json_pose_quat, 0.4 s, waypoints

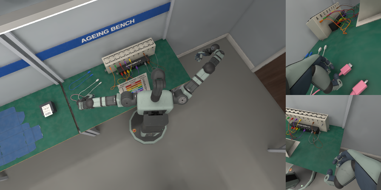R 446 -425 1154, -56 43 -71, 82 18 -55, 10, tips 15 24 91, 14 56 92, 5 36 62, -8 34 55. L 212 589 816, -6 -24 -97, -96 27 -1, 8, tips 15 -25 90, 15 -54 91, 5 -36 62, -8 -34 55. Base. Camera -293 136 2523, 30 -4 -95, -5 -100 2
{"right": {"position": [0.446, -0.425, 1.154], "rotation": [0.380, -0.639, -0.668, 0.045], "gripper": 0.010, "thumb": [0.015, 0.024, 0.091], "index": [0.014, 0.056, 0.092], "middle": [0.005, 0.036, 0.062], "ring": [-0.008, 0.034, 0.055]}, "left": {"position": [0.212, 0.589, 0.816], "rotation": [0.097, 0.601, -0.790, 0.079], "gripper": 0.008, "thumb": [0.015, -0.025, 0.090], "index": [0.015, -0.054, 0.091], "middle": [0.005, -0.036, 0.062], "ring": [-0.008, -0.034, 0.055]}, "base": [0.000, 0.000, 0.000]}

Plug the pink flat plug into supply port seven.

{"right": {"position": [0.446, -0.424, 1.154], "rotation": [0.381, -0.638, -0.668, 0.045], "index": [0.014, 0.055, 0.092]}, "left": {"position": [0.209, 0.586, 0.797], "rotation": [0.096, 0.600, -0.790, 0.079], "thumb": [0.015, -0.025, 0.091], "index": [0.015, -0.054, 0.092], "ring": [-0.008, -0.034, 0.056]}}
